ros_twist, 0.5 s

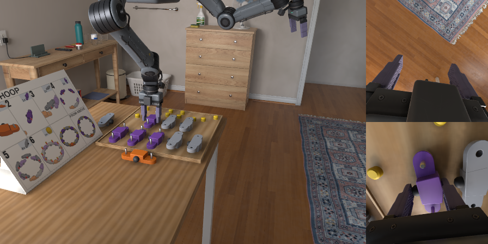R 127 -257 32, 0 0 -100, 99 13 0, 56. L 639 355 378, 21 28 -94, 57 -81 -11, 94. Base. Camera 762 -1337 561, -37 84 -40, 91 41 2

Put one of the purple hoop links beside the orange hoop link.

right_twist: {linear: {x: -0.001, y: -0.032, z: 0.081}, angular: {x: 0.00, y: 0.00, z: -0.26}}
right_gripper: {position: 0.046}
left_twist: {linear: {x: 0.000, y: 0.000, z: 0.000}, angular: {x: 0.00, y: 0.00, z: 0.00}}
left_gripper: {position: 0.094}
cmd_vel: {linear: {x: 0.000, y: 0.000}, angular: {z: 0.000}}
